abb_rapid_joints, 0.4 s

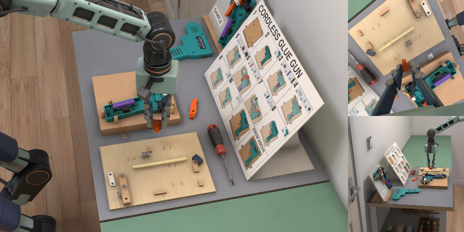R joints 48 37 42 94 -28 60 -70, 522 -167 912, 0 0 -100, -95 31 0, 22. Torso joints 294. Base. Camera 338 -1027 1880, 17 66 -73, 97 -23 3
MoveAbsJ [48.4,36.9,41.9,93.9,-27.6,60.1,-70.3], vmax, fine, tool0;
g_MoveTo 21.8;
Set_torso [293.6];
Set_base [0.0,0.0,0.0];

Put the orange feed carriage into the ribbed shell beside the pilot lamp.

MoveAbsJ [33.4,32.5,32.6,93.4,-19.7,60.0,-21.7], vmax, fine, tool0;
g_MoveTo 16.2;
Set_base [0.1,0.1,0.0];
